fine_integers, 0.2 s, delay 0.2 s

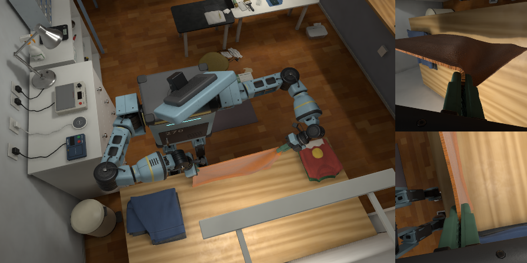R 292 18 1102, 1 37 -93, 100 1 1, 3. L 294 470 1096, 3 -70 -71, 28 69 -67, 3. Base. Camera 704 -69 2414, -43 10 -90, 23 97 -1
29235,1837,110245,-20068,-20230,-3997,284,29444,46969,109634,3752,27630,-11306,282,0,0,0

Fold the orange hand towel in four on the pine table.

29581,1784,109581,-20083,-20232,-3947,4,29787,46887,109003,3760,27641,-11285,45,8,-13,0
